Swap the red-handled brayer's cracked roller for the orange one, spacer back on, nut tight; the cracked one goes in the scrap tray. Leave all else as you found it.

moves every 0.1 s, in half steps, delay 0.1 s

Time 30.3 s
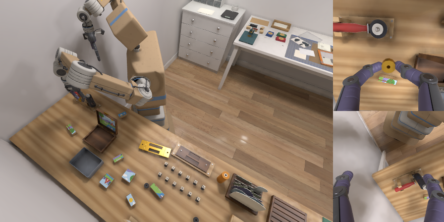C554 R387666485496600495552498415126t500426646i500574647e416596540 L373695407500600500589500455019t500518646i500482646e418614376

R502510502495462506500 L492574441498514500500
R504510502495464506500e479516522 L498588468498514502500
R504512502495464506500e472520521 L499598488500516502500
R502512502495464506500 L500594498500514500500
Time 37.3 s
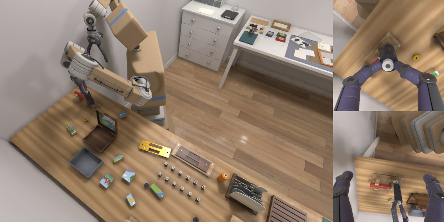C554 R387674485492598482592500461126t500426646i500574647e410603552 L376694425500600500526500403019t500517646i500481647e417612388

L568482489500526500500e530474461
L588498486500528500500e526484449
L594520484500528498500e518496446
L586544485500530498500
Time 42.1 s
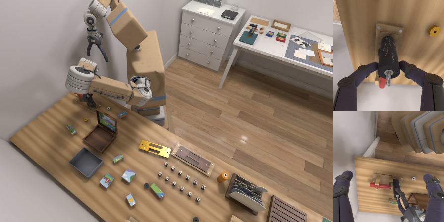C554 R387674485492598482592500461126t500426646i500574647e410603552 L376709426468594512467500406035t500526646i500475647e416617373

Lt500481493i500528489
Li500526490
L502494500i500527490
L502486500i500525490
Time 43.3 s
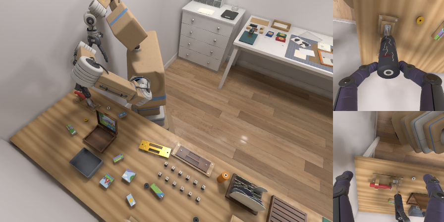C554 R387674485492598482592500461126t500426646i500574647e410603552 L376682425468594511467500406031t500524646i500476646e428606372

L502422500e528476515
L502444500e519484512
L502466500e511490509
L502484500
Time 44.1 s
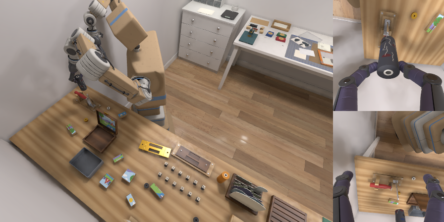C554 R387674485492598482592500461126t500426646i500574647e410603552 L376666426468594511467500406031t500524645i500476646e435600375

B499501504
B496505516
B491509533
B486513548
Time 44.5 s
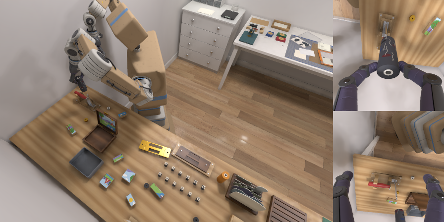C554 R387674480493598481594500465126t500426646i500574647e407603548 L380667420467594509471499404031t500524645i500476646e442600372

Lt500486496i500521493 B482516559
B481518565
B481518566
B483516560
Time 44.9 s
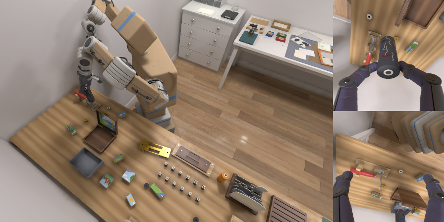C554 R394674461496598481598500481126t500426646i500574647e403603534 L397666401466594504487500401031t500524646i500476646e461600364

Lt500487496i500519494 B485514551
Lt500488496 B489510537
Li500518494 B495505519
Lt500489496
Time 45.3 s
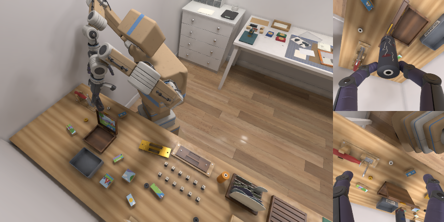C554 R402674447499598480600500494126t500426646i500574647e400603519 L412666387466594500501500400031t500524646i500476646e483600360

Li500517494
hold
Lt500488496i500518494
Lt500487496i500520493
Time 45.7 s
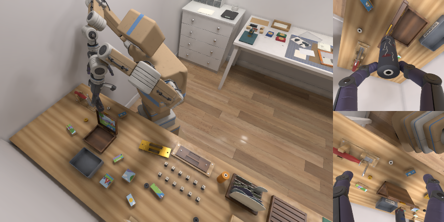C554 R401674447499598480600500495126t500426646i500574647e400603517 L412666387466594499501500400031t500524646i500476646e485600360

Lt500486496i500521493
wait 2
Li500520493
hold
L503500494500498500500t500488496i500518494
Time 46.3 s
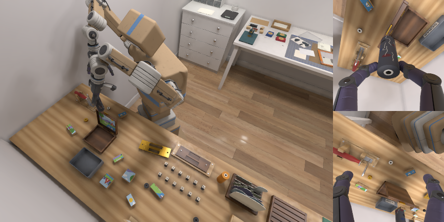C554 R401674447499598480600500495126t500426646i500574647e400603518 L412666387466594499501500400031t500524646i500476646e485600360

L500504484500496500500
L496514463500492500500
L492524443500486500500
L488532426500482500500
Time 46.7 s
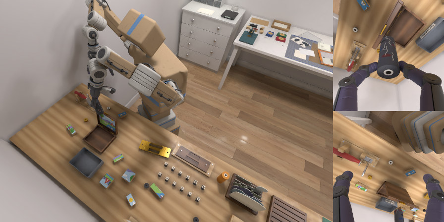C554 R401674447499598480600500495126t500426646i500574647e400603518 L411669382466594498506500400031t500524646i500476646e484601358

L485538414500480502500
L486540410500478502500
L488540410500478500500
L486540410500478500500
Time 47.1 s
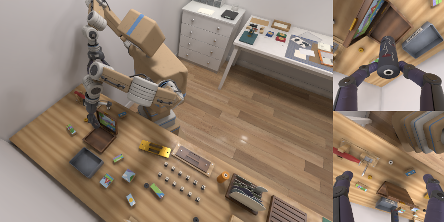C554 R401674447499598480600500495126t500426646i500574647e400603518 L407678363467594493521500402031t500524646i500476646e483606350

L486538412500478502500e489526477
L486540410500478502500
L486538412498480502500
L485536416498480500500
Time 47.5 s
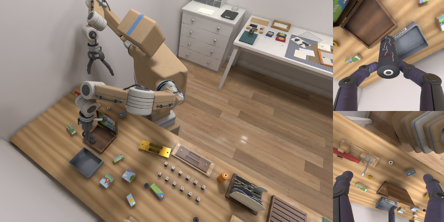C554 R401674447499598480600500495126t500426646i500574647e400603518 L404688343468594489536501407031t500524646i500476646e481613344

L486532422500480500500e476542479
L490526441500486502500e480538482
L494516461498490502500e485526488
L498506482
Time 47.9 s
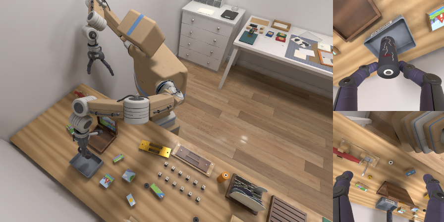C554 R401674446499598480600500495126t500426646i500574647e400603518 L401695327470594485547501412031t500524646i500476646e477620339

L500498496
hold
hold
hold
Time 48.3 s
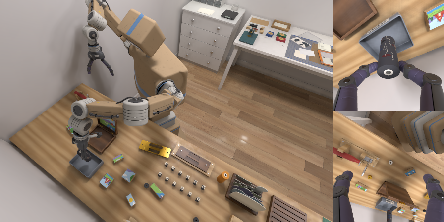C554 R401674446499598480600500495126t500426646i500574647e400603518 L401696326470594484549500413031t500524646i500476646e476622338

hold
hold
L500496504
L499496506
L502496504
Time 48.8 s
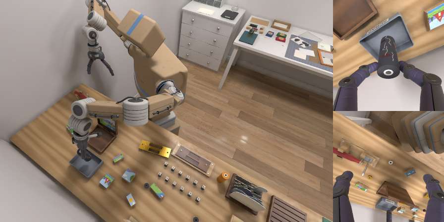C554 R401674446499598480600500495126t500426646i500574647e400603518 L401695326470594484548500413031t500524646i500476646e476622339

hold
hold
L494504499
L486516496
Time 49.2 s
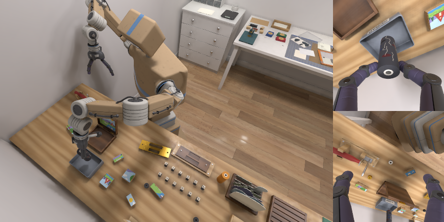C554 R401674446499598480600500495126t500426646i500574647e400603518 L401695326470594484548500413031t500524646i500476646e476622339

L483538494500500498500
L483554494
L490554497
L498546500
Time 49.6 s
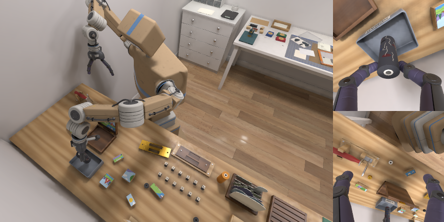C554 R401674446499598480600500495126t500426646i500574647e400603518 L396705325471594484548500413031t500524646i500476646e470628338

L504530500
L504516500t500491497i500513496e491524493
L502508502t500497499i500505499
Lt500501500i500499500
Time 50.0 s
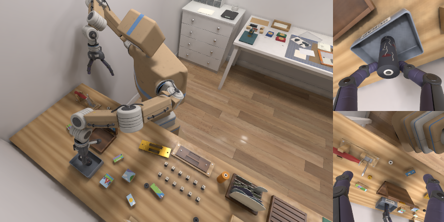C554 R401674446499598480600500495126t500426646i500574647e400603518 L397712324471594484549500413031t500524646i500476646e470632337

Lt500503500i500497500
Lt500505500i500495500
Lt500511500i500490500
Lt500509500i500492500
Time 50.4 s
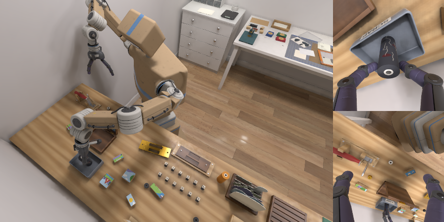C554 R401674447499598480600500495126t500426646i500574647e400603518 L396712325471594484548500413038t500527646i500473646e470633336

Lt500505500
Lt500501500
L504498500
hold
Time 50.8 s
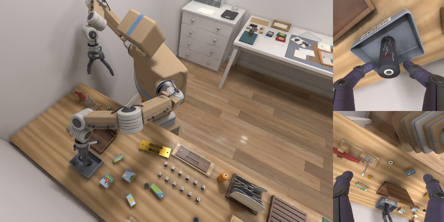C554 R401674446499598480600500495126t500426646i500574647e400603518 L396712325471594484548500413053t500535646i500465646e470633336

hold
hold
L502484502
L502468502
L502444502
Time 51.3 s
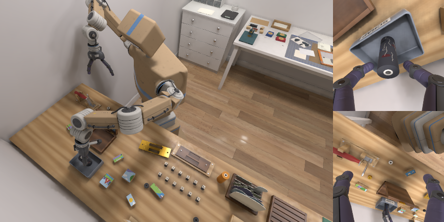C554 R401674446499598480600500495126t500426646i500574647e400603518 L397711324471594484548500413053t500535646i500465646e470632336

L502422502
L502412502
L502414502
L504436500
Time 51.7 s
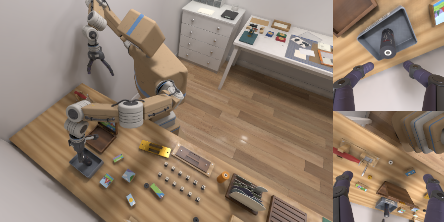C554 R401674446499598480600500495126t500426646i500574647e400603518 L396696324471594484548500412053t500535646i500465646e471625340

L504458500
L502482500
L502494502
hold
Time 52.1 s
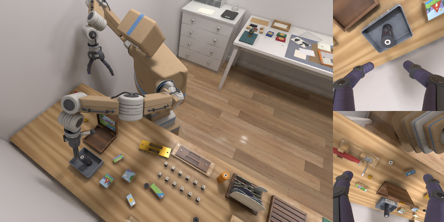C554 R401674447499598480600500495126t500426646i500574647e400603518 L396687324471594484548500412053t500535646i500465646e471621343

hold
hold
B500501505
B500503515
B500504526
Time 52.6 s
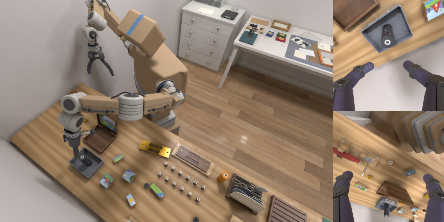C554 R401674446499598480600500495126t500426646i500574647e400603517 L397687324471594484549500413053t500535646i500465646e472621343

B499506536
B499508546
B499509555
B499510563
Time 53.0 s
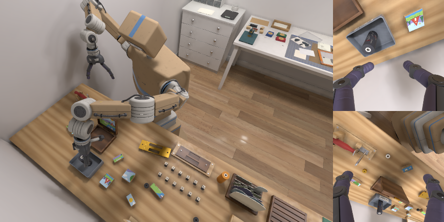C554 R404674435501598480600500506126t500426646i500574647e395603506 L412687313473594481558500418053t500535646i500465646e485621340

B499511569
B499512574
B498513576
B498513578
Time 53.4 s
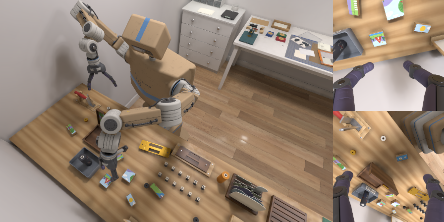C554 R412674415505598481597500526126t500426646i500574647e389603482 L445687297477594476573500432053t500535646i500465646e511621339

B499513579
B499513579
B498513576
B498512572
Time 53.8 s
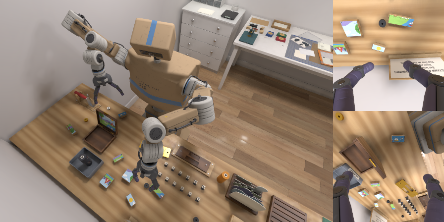C554 R427674394510598483588500548126t500426646i500574647e389603454 L487687288484594471587500451053t500535646i500465646e541621343

L502496504 B499511567
B499510560
B499508552
B499507543
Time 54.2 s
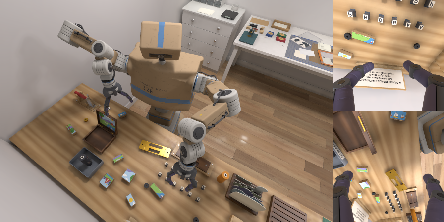C554 R445674379513598485575500566126t500426646i500574647e395603427 L527687288490594468596500471053t500535646i500465646e569621355

B500506533
B500504523
B500501511
hold
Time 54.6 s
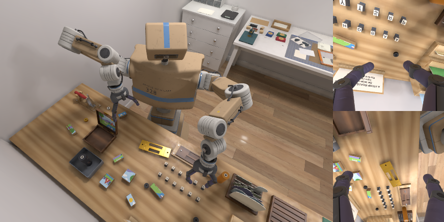C554 R453674374514598486569500572126t500426646i500574647e398603419 L542687290493594468598500480053t500535646i500465646e576621359

hold
hold
hold
hold
L509500507500496500500
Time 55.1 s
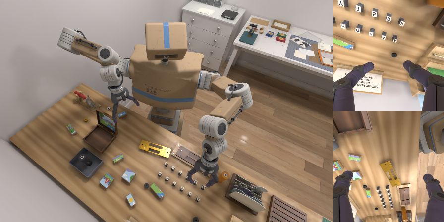C554 R453674374514598486569500573126t500426646i500574647e398603419 L543687291493594468598500480053t500535646i500465646e577621360

L521506512500492500500
L540512521500486500500
L559518527498480500500
L573524532498474500500
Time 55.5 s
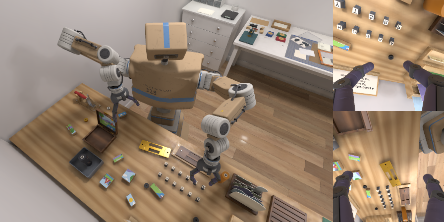C554 R453674374514598486569500573126t500426646i500574647e398603419 L547689293495594467599500486053t500535646i500465646e582622360

L583530535500470500500
L585530536500470500500e563514517
L583528535500470500500e554504524
L575524534500472500500e546504523
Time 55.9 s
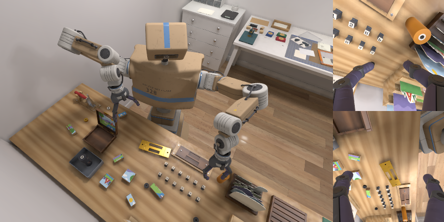C554 R453674374514598486569500573126t500426646i500574647e398603419 L565695299502594466600500507053t500535646i500465646e597624364

L563520531500476500500e538510516
L546516523500482500500
L529508513500488498500
L513502508
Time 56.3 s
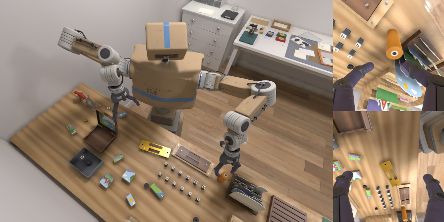C554 R453674374514598486569500573126t500426646i500574647e398603419 L579701305508594466597501525054t500535646i500465646e607626369

hold
hold
hold
hold
L500506500
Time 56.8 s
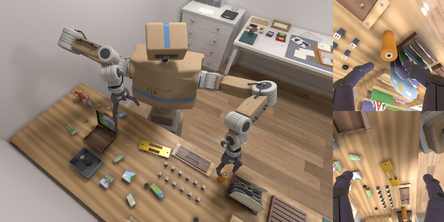C554 R453674374514598486569500573126t500426646i500574647e398603419 L581701306509594467596500527053t500535646i500465646e608626369

L502520498
L502536498
L502548500
L500540502
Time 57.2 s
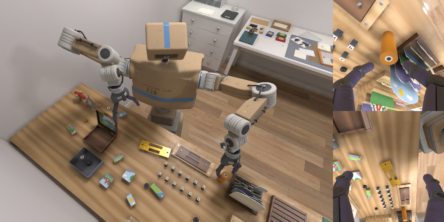C554 R453674374514598486569500573126t500426646i500574647e398603419 L581706305510594467596500527053t500535646i500465646e608629368

L500524504500500502500t500494500i500506500
L500510504t500498500i500503500
L500504502500500500500t500491499i500513498
Lt500495500i500505500
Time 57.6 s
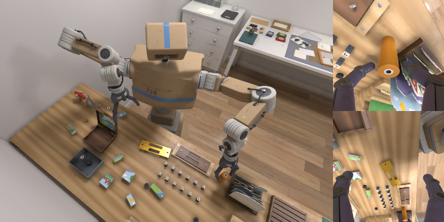C554 R453674374514598486569500573126t500426646i500574647e398603419 L581713305509594467596500527047t500532646i500468647e609632367

Li500504500
Lt500496501i500503501
Lt500496499i500506499
Lt500487496i500519494
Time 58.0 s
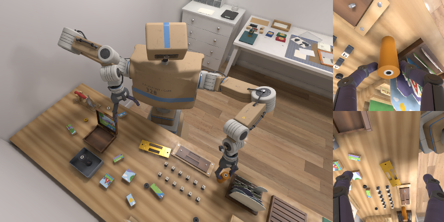C554 R453674374514598486569500573126t500426646i500574647e398603419 L581713305509594467596500527035t500526646i500474646e609633366

Lt500480492i500529488
Lt500480493i500529488
L498488504t500480493
L498476504t500481493i500528489
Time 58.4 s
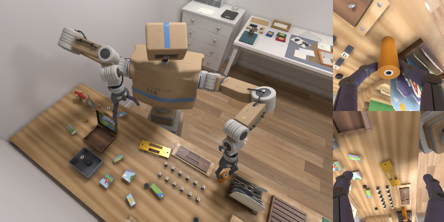C554 R453674374514598486569500573126t500426646i500574647e398603419 L581713305509594467596500527030t500524645i500477646e609633366

L498454502i500527490
L498430502t500483494i500526490e489466511
L498412504e484456516
L500400504i500525491e478450518
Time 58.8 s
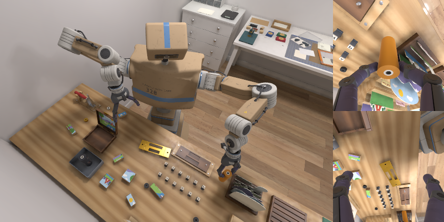C554 R453674374514598486569500573126t500426646i500574647e398603419 L581703305509594467596500527030t500524645i500477646e609628368

L498392502t500484495i500524491e469442523
L498392502e461440524
L498402504e457444523
L498408502t500485495i500523492e456452519
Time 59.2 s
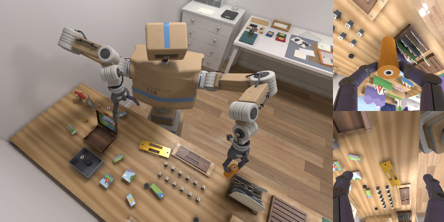C554 R453674374514598486569500573126t500426646i500574647e398603419 L581678305509594467596500527031t500524645i500476646e601614375

L500426502e460466512
L500452504t500486495i500522492
L500474502
Li500521493
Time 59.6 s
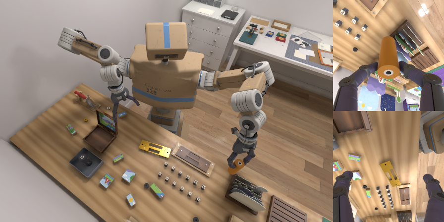C554 R453674374514598486569500573126t500426646i500574647e398603419 L581667305509594467596500527031t500524645i500476646e596609377

hold
hold
hold
B500499497
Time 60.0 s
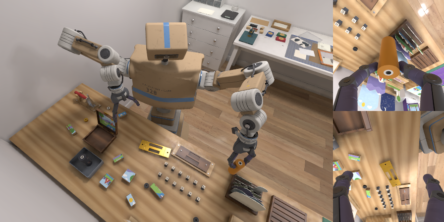C554 R453674374514598486569500573126t500426646i500574647e398603419 L581667305509594467596500527031t500524645i500476646e596608377

B500497487
B500495474
B499492461
B499489449
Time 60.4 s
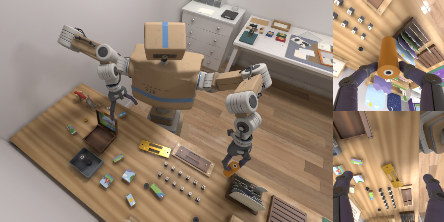C554 R448674377513598486573500569126t500426646i500574647e396603423 L573667301507594467598500522031t500524645i500476646e592608374

B499487440
B499486434
B498485428
B498484424
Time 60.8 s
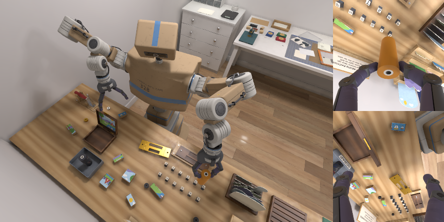C554 R431674390511598483584500554126t500426646i500574647e389603444 L539667293501594466600500503031t500524645i500476646e574608361

B498484425
B499485426
B499485428
B499487436
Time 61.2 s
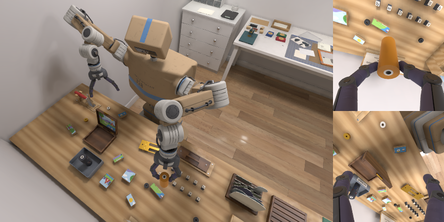C554 R413674412506598481595500531126t500426646i500574647e386603478 L493667291492594467598500478031t500524645i500476646e540608348

B499489447
B499490455
B499493468
B499496481
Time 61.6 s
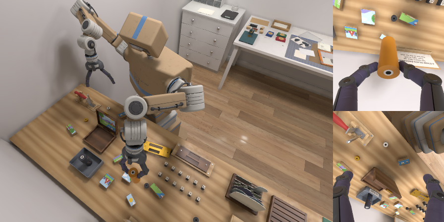C554 R406674425504598480598500519126t500426646i500574647e387603492 L470667295488594468594500466031t500524645i500476646e526608345

B500498492
B501498491
B503497481
B504495467
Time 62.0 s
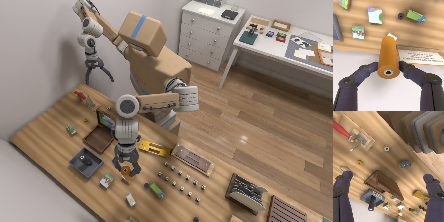C554 R405674429503598481599500515126t500426646i500574647e388603498 L464667296487594469592500462031t500524645i500476646e520608344

B505492456
B506490445
B507489436
B507488431
